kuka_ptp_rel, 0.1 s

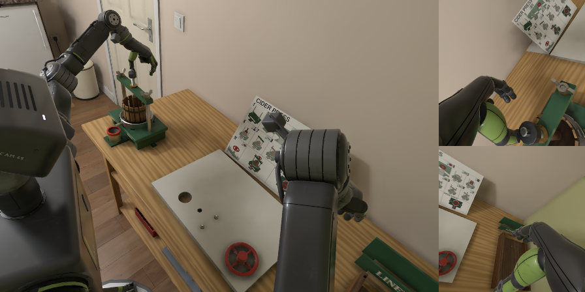R joints 125 46 -82 92 -91 97 -134, 487 -217 463, 0 0 -100, 100 0 0, 96, tips 15 -12 123, 21 106 124, 4 106 125, -13 107 122, -28 104 102. L joints 114 86 -81 55 97 -90 -40, 378 674 308, -1 -1 -100, -98 19 1, 55, tips 7 -10 124, 24 -79 125, 7 -80 125, -10 -41 66, -22 -40 59. Torso joints 404. Base. Camera 172 -366 856, 39 63 -67, 90 -43 12

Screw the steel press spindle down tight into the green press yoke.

R: PTP_REL {A1 0.07, A2 0.05, A3 0.04, A4 0.14, A5 0.04, A6 0.06, A7 0.08}
L: PTP_REL {A1 -0.15, A2 1.64, A3 0.12, A4 3.74, A5 -0.73, A6 0.52, A7 3.70}
L: GRIP(46.0)
L: SET_thumb({thumb_x 0.8, thumb_y -1.1, thumb_z -0.4})
L: SET_little({little_x 1.0, little_y 1.1, little_z 1.0})
SET_base({forward 0.2, left 0.2, turn_left -0.08})
